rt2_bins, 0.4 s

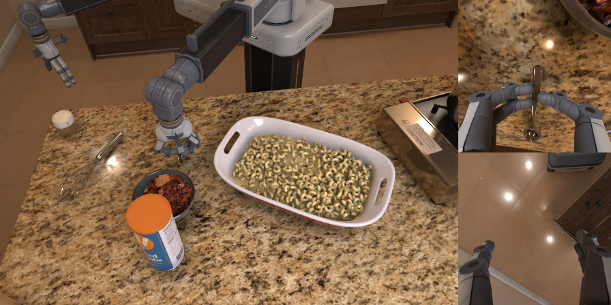R 644 -387 895, 0 0 -100, 0 100 0, 126, tips 0 -75 146, 12 74 147, -12 74 147. L 656 284 938, -8 -12 -99, 84 -54 -1, 5, tips 0 13 129, 12 -10 130, -12 -9 131. Camera 1046 868 1712, -46 -46 -76, -65 75 -6

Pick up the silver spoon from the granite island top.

0 128 128 128 128 128 128 0 128 128 128 128 128 128 128 128 128 128 128 135 128 128 128 255 128 128 128 128 128 128 128 128 128
